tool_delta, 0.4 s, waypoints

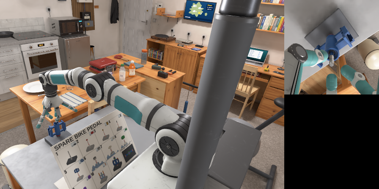R -458 688 930, -1 100 1, -75 -1 67, 31, tips 0 -23 146, 110 -35 132, 14 19 146, -14 19 146, -113 -37 129. Base. Camera 1721, 3 47 88, 100 -7 0

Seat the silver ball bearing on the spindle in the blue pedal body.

R441484481500500479485t500509497i498500502m495493496r505493496l505501505 B500500500
